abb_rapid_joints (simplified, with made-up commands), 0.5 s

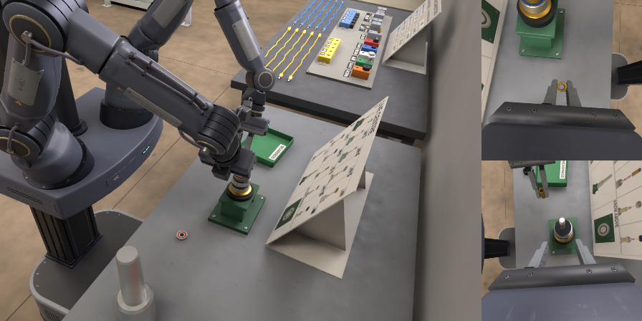R joints -18 35 -10 94 20 51 87, 492 -39 163, 0 50 -87, 100 0 0, 53. L joints -11 37 -25 109 37 44 53, 437 148 63, 0 -50 -87, -100 -1 0, 17. Torso joints 481. Base. Camera 715 -659 747, -25 73 -64, 92 38 8
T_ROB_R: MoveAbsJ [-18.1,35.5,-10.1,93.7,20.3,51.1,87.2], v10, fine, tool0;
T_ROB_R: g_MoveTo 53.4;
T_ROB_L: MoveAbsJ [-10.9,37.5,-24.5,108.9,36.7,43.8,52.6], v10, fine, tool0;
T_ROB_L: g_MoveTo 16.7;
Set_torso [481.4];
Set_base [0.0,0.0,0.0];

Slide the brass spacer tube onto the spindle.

T_ROB_R: MoveAbsJ [-9.2,31.7,-9.9,105.7,21.8,44.9,75.0], v200, fine, tool0;
T_ROB_R: g_MoveTo 43.9;
T_ROB_L: MoveAbsJ [-26.4,28.2,-30.5,102.3,28.9,56.5,72.4], v300, fine, tool0;
T_ROB_L: g_MoveTo 0.0;
Set_base [0.0,0.1,0.0];
